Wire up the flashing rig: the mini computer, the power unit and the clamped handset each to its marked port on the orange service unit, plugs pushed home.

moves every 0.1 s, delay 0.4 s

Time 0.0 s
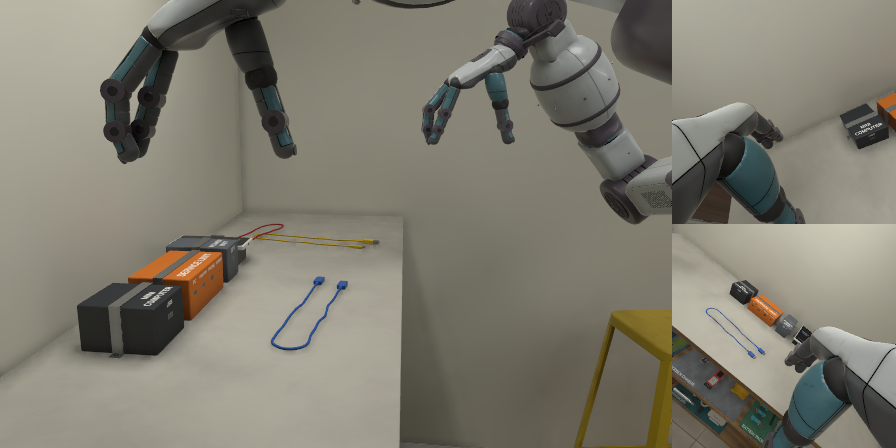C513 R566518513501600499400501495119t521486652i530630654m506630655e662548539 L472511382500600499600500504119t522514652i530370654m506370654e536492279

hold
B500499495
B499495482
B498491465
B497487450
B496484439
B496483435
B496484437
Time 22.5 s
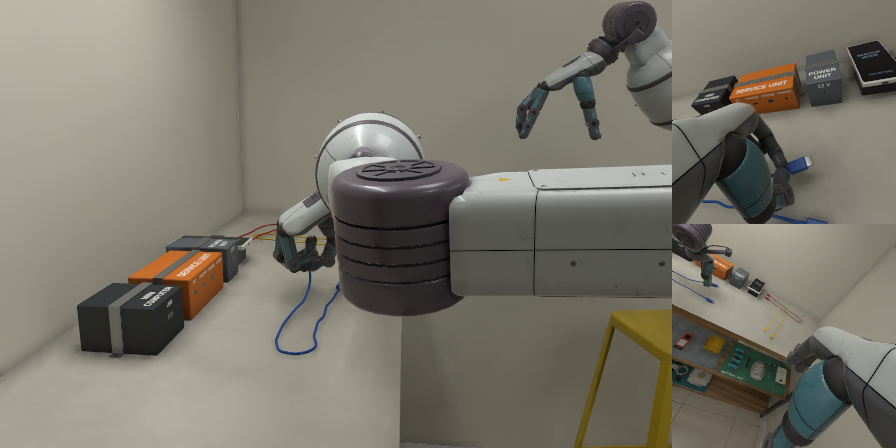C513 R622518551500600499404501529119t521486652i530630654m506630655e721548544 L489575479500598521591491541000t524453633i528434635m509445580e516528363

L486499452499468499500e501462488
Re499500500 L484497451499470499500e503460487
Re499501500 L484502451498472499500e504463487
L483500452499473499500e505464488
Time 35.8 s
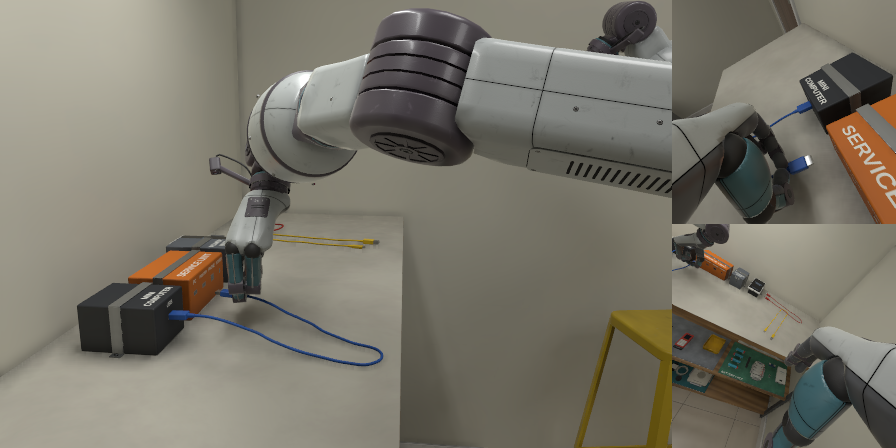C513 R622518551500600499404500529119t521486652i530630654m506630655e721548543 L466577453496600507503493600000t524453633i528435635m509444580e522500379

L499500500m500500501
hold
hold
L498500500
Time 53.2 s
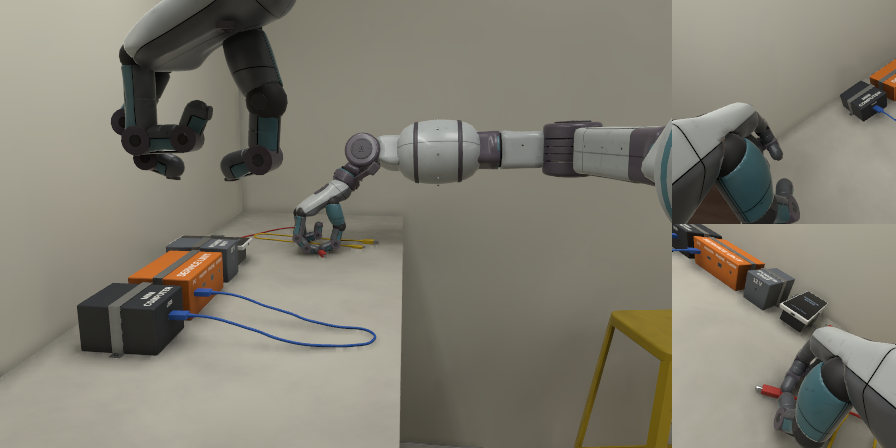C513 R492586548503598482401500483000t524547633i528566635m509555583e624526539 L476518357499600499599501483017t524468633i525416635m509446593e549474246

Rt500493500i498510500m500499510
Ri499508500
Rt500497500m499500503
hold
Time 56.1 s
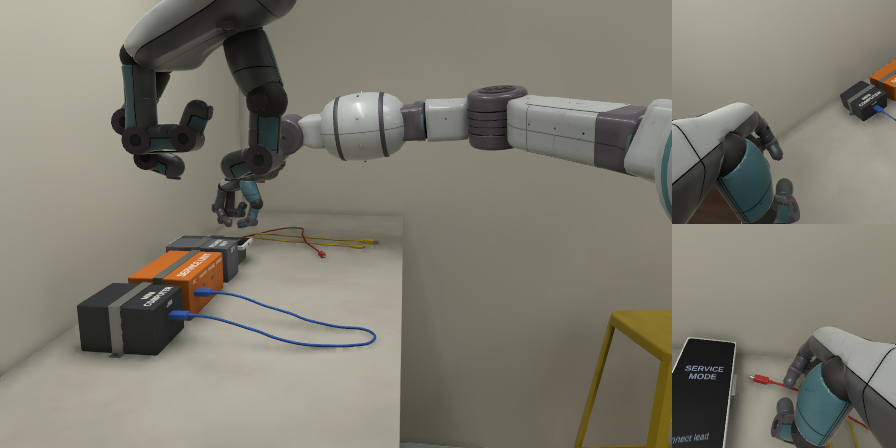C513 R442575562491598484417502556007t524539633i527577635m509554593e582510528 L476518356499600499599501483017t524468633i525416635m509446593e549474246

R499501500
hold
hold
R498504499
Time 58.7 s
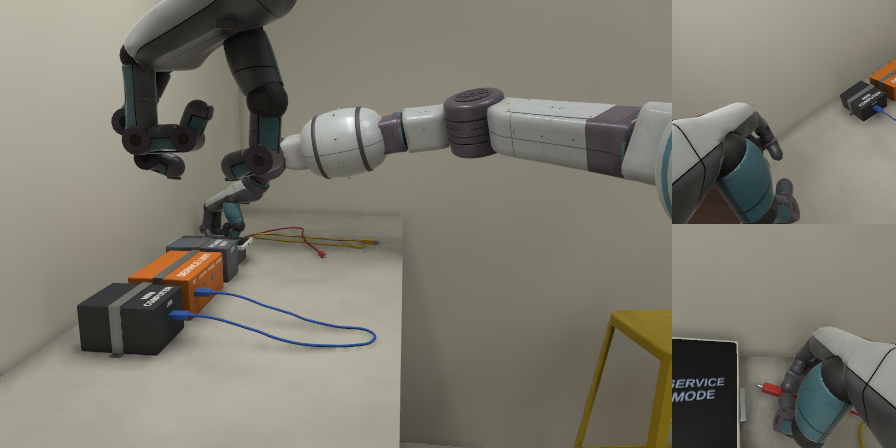C513 R434586561489598486421500561000t524545633i528568636m509554593e570513522 L476517356499600499599501483017t524468633i525416635m509446593e549474246

R501501500m500500496
R504498500i500497499
R509494500
R515486499500501500500m500500499
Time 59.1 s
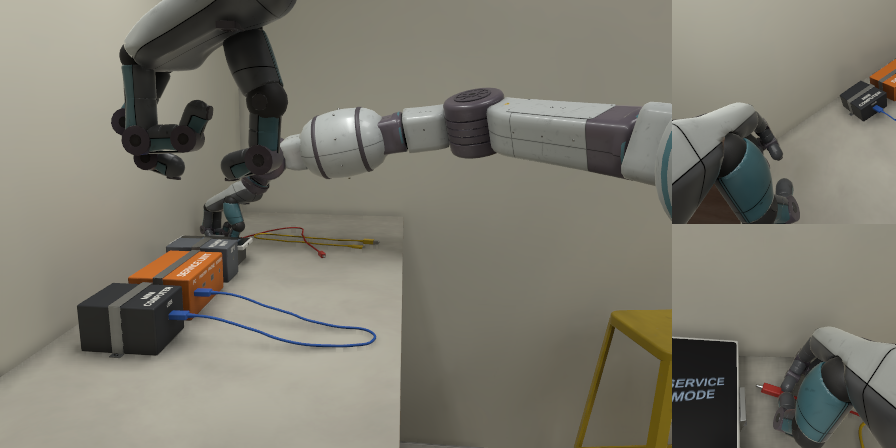C513 R434586562490599486421500561000t524546632i528567635m509554590e570513522 L476518356499600499599501483017t524468633i525416635m509446593e549474246

R522479498m500500497
R529472497500502500500
R534469495499503500500m500500497
R536469490499505500500
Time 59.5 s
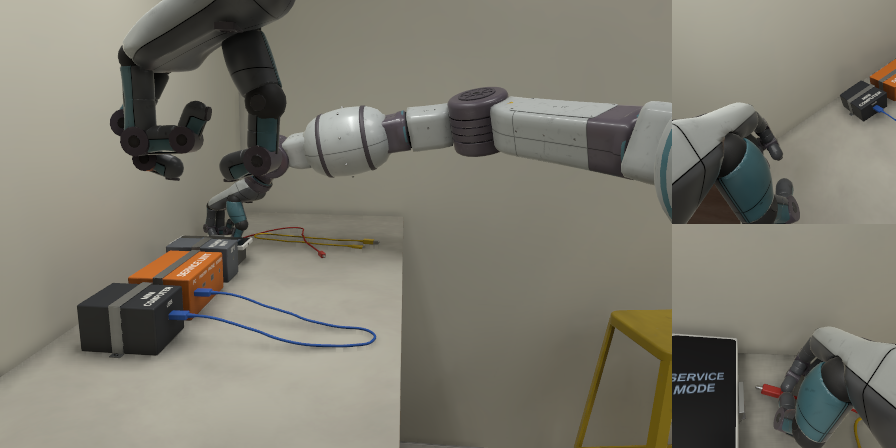C513 R437585562490599487421500561000t524547633i528567635m509554586e572512524 L476518357499600499599500483017t524468633i525416635m509446593e549474246

R536471485500507500500
R534473478500509499500m500500501
R532477472499512499500
R528482465499515499500m500500502
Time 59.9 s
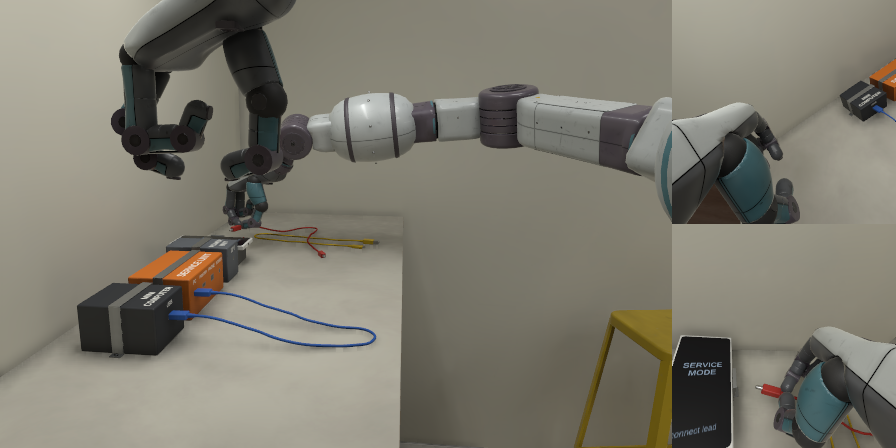C513 R452571559488598487425499566000t524547633i528567635m509554583e593510533 L476518357499600500599501483017t524468633i525416635m509446593e549474246

R525487460499517499500
R521491457499519499500
R518495455499521498500e491496499
R516499453500522498500
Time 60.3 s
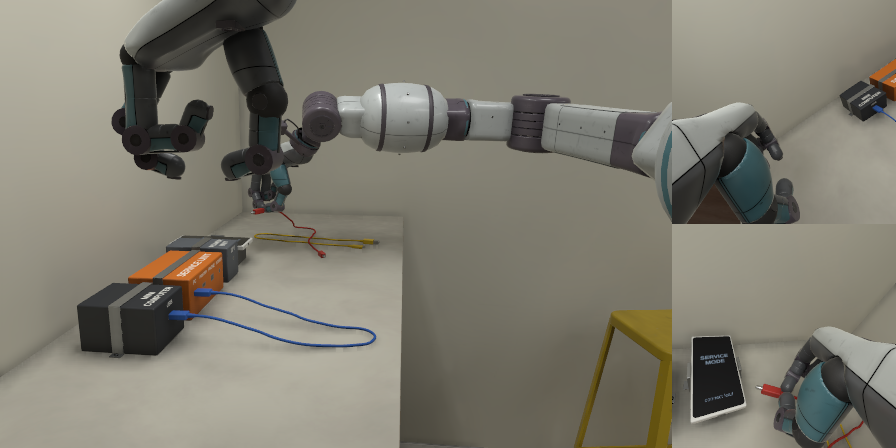C513 R466562547485598489438499578000t524547633i528567635m509554584e607514537 L476517357499600500599501483017t524468633i525416635m509446593e549474246

R515503452500523498500
R513505452499525498500
R511511452499527498500
R507520457500528498500e454482483
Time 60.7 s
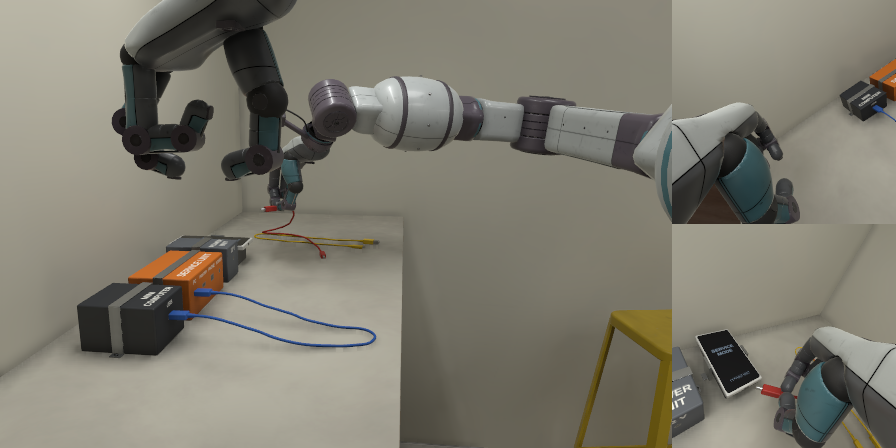C513 R475559528483598494465500594000t524547633i528567635m509554585e605513536 L476518357499600499599500483017t524468633i525416635m509446593e549474246

R504528464500527498500
R500533476499520498500
R497531489499511498500
R497524497499505498500
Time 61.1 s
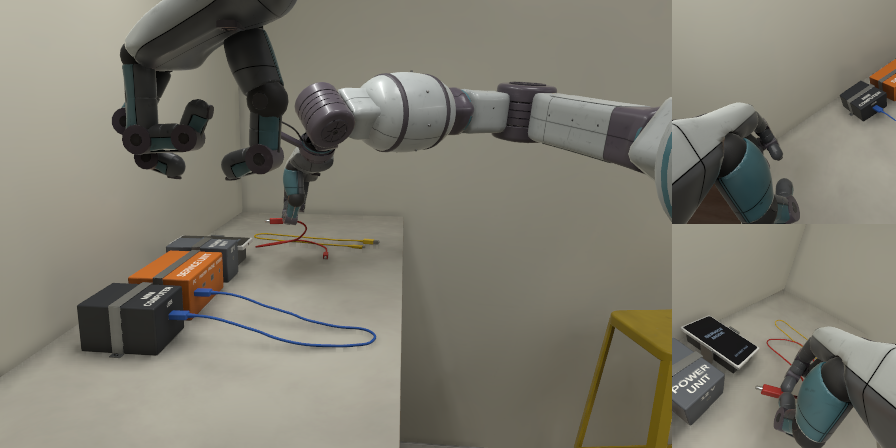C513 R480563509481598501504500600000t524547633i528567635m509554585e591506532 L476517356499600499599501483017t524468633i525416635m509446593e549474246

R498515499
R499507499
hold
Rm500500499
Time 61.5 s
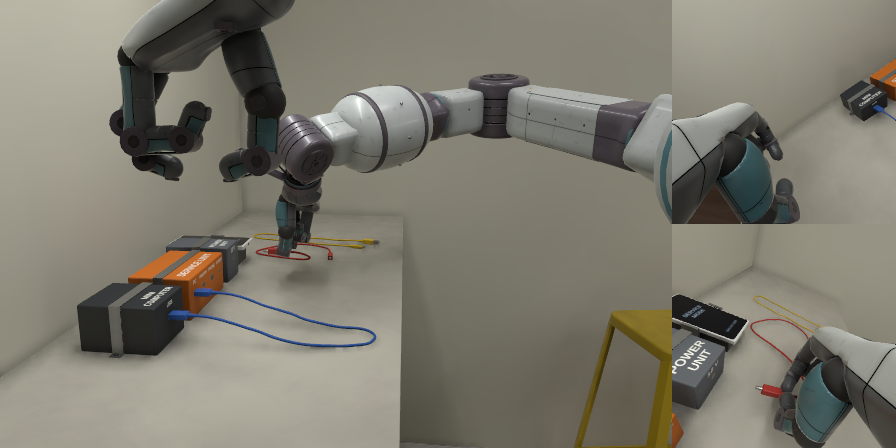C513 R479576502483599504524500597000t524547633i528567635m509554585e580505527 L476518357499600499599501483017t524468633i525416635m509446593e549474246

Rm500501498
Rm500501497
hold
hold
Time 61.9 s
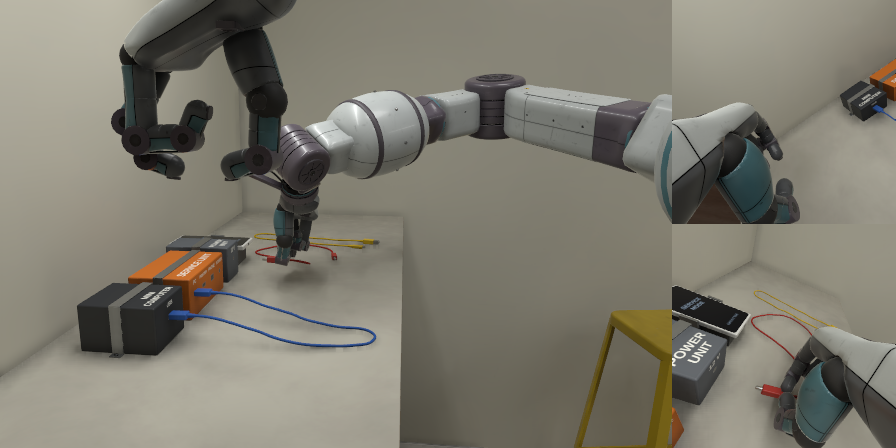C513 R479578502484599504524500597000t524547633i528567635m509554585e579505526 L476518356499600499599501483017t524468633i525416635m509446593e549474246

hold
hold
hold
hold
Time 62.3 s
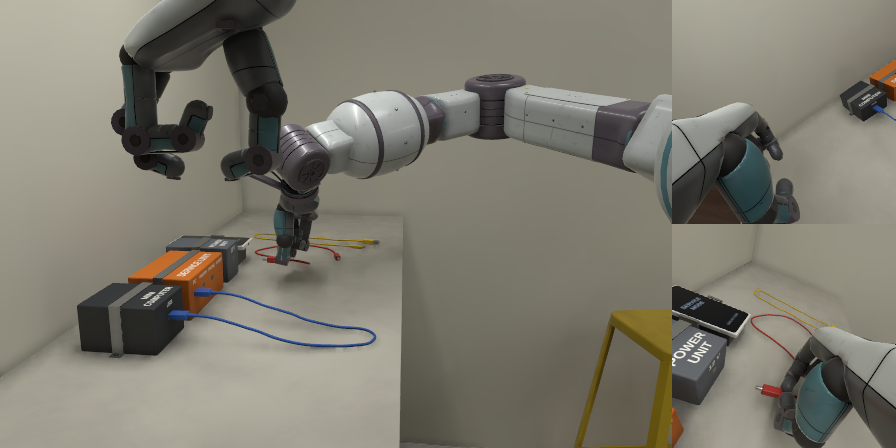C513 R479578502484599504524500597000t524547633i528567635m509555582e579505526 L476518357499600499599501483017t524468633i525416635m509446593e549474246

hold
hold
hold
hold
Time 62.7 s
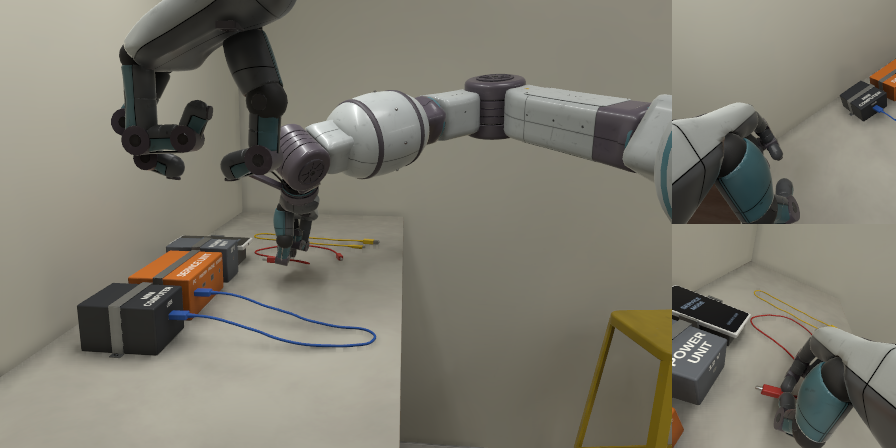C513 R479578502484599504524500597000t524547633i528567635m509555582e579505526 L476518357499600499599501483017t524468633i525416635m509446593e549474246

hold
hold
hold
hold
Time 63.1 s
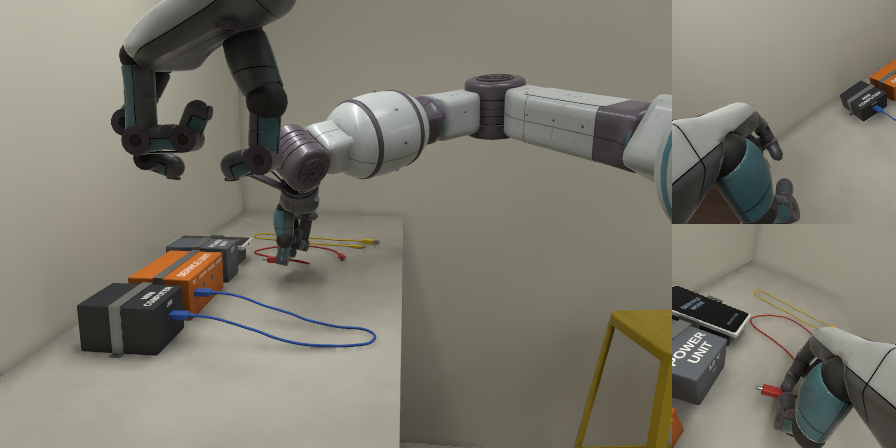C513 R479578502484599504524500597000t524547633i528567635m509555582e579505526 L476518357499600499599501483017t524468633i525416635m509446593e549474246

hold
hold
hold
hold
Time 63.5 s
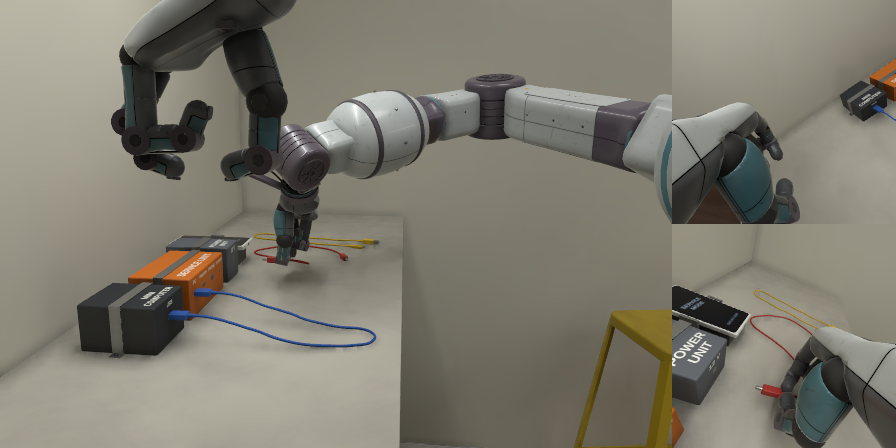C513 R479578502484599504524500597000t524547633i528567635m509555582e579505526 L476518357499600499599501483017t524468633i525416635m509446593e549474246

hold
hold
hold
hold
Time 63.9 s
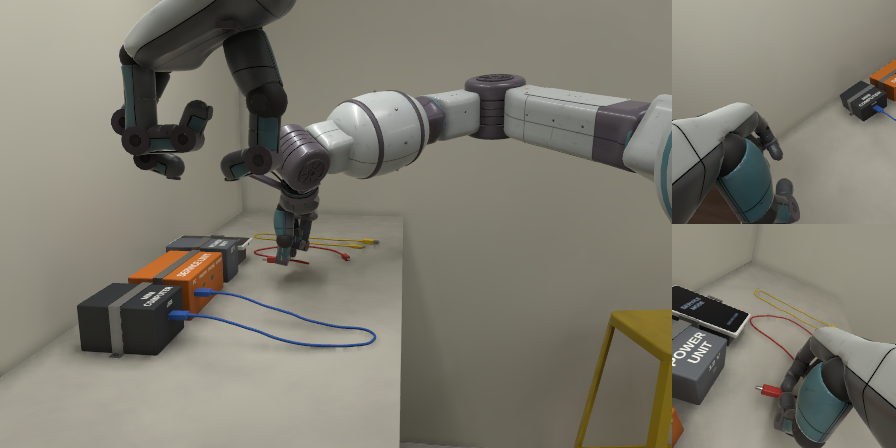C513 R479578502484599504524500597000t524547633i528567635m509555582e579505526 L476518357499600499599501483017t524468633i525416635m509446593e549474246

hold
hold
hold
hold
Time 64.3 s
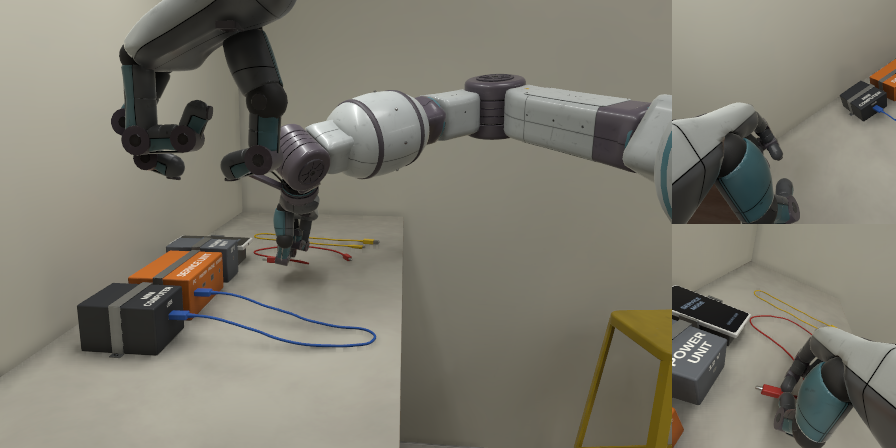C513 R479578502484599504524500597000t524547633i528567635m509555582e579505526 L476518357499600499599501483017t524468633i525416635m509446593e549474246

hold
hold
hold
hold
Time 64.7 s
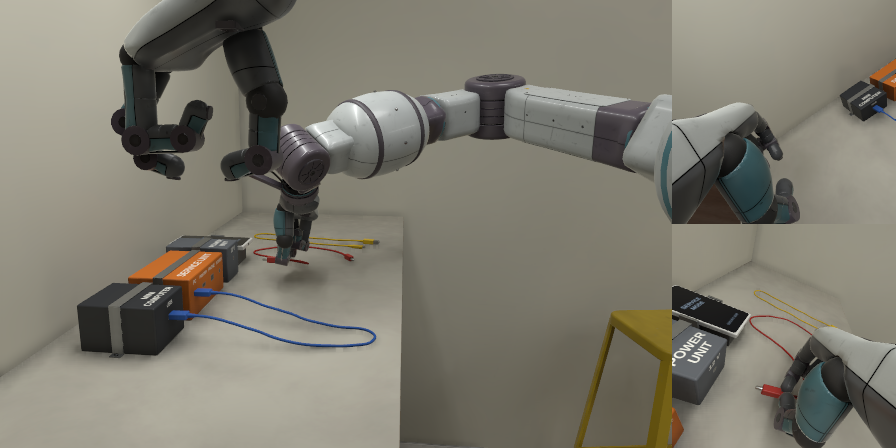C513 R479578502484599504524500597000t524547633i528567635m509555582e579505526 L476518357499600499599501483017t524468633i525416635m509446593e549474246

R499500500
R493500501500502500500
R487500502501503500500
R482501502501504500500
R480501502500504500500
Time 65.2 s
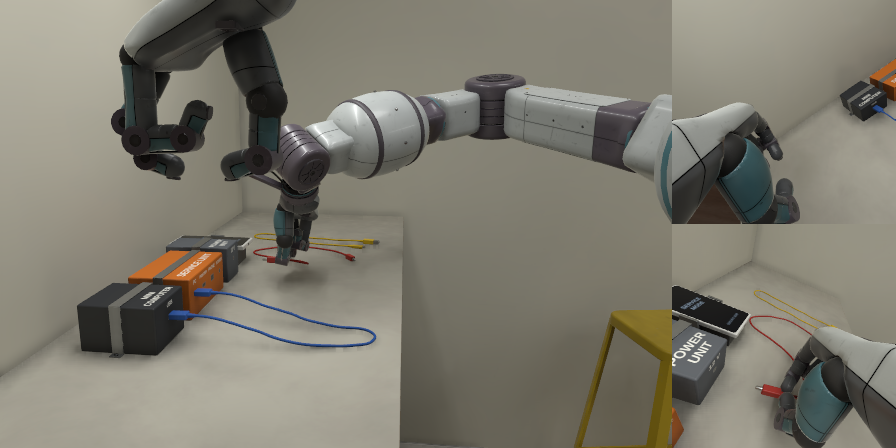C513 R479578502484599504524500597000t524547633i528567635m509555582e579505526 L476518357499600499599501483017t524468633i525416635m509446593e549474246

R481500502500503501500e484500491
R484499503500502501500
R489500502
R493500501500501500500
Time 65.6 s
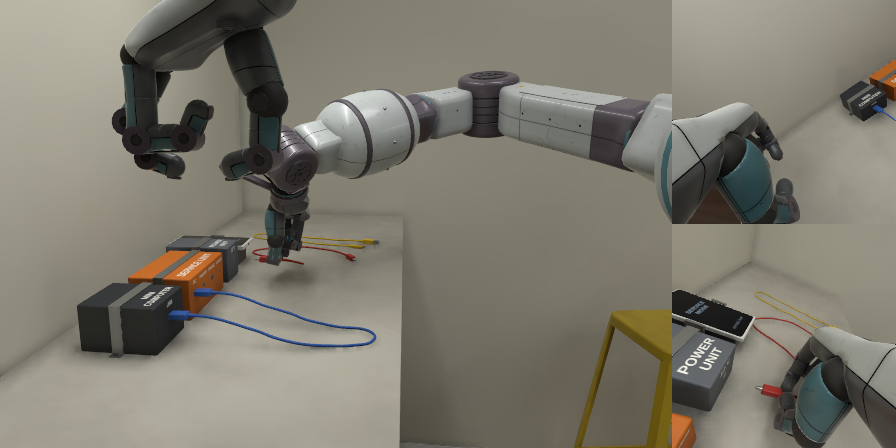C513 R474578503484599505528500596000t524547633i528567635m509555582e574503524 L476518357499600499599501483017t524468633i525416635m509446593e549474246

R497500500
hold
Rm500500499
R500500500
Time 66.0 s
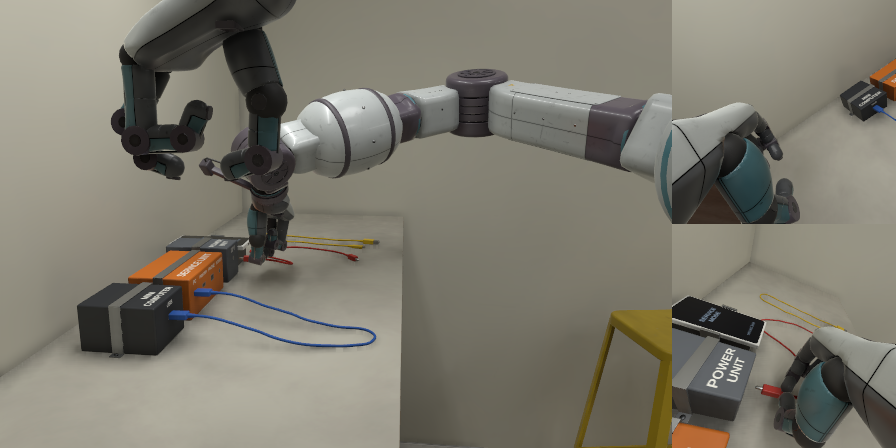C513 R467578504484599505531500595000t524547633i528567635m509555582e568503520 L476518357499600499599501483017t524468633i525416635m509446593e549474246

hold
R498500500
R496500501500500501500
R496500501
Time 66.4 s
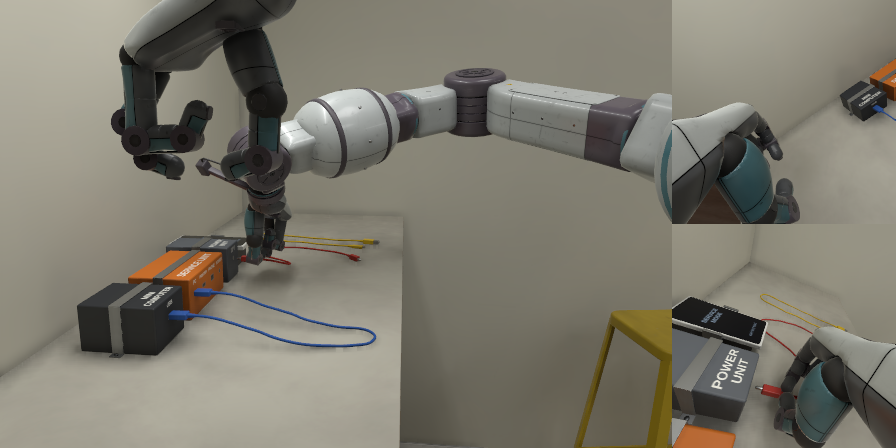C513 R466578504484599505532500595000t524547633i528567635m509555581e568503520 L476518357499600499599501483017t524468633i525416635m509446593e549474246

R497500501
hold
R499500501
R499499500
R498499499
